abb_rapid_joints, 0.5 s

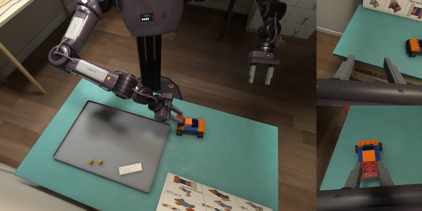R joints 63 37 -73 95 -45 -2 -115, 549 33 107, 25 71 -66, 94 -33 -1, 31. L joints 105 107 -105 122 -42 0 -95, 494 395 200, 73 -24 -64, -31 -95 1, 60. Torso joints 679. Base. Camera 883 -130 807, -50 10 -86, 20 98 0
T_ROB_R: MoveAbsJ [63.4,37.5,-73.1,95.2,-45.4,-2.5,-115.4], vmax, fine, tool0;
T_ROB_R: g_MoveTo 30.8;
T_ROB_L: MoveAbsJ [104.9,107.2,-104.8,121.9,-41.7,-0.3,-94.6], vmax, fine, tool0;
T_ROB_L: g_MoveTo 59.5;
Set_torso [679.2];
Set_base [0.0,0.0,0.0];

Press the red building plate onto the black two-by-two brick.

T_ROB_R: MoveAbsJ [63.1,35.9,-73.9,93.4,-44.6,-2.2,-117.2], vmax, fine, tool0;
T_ROB_R: g_MoveTo 19.8;
Set_base [0.1,0.0,0.0];
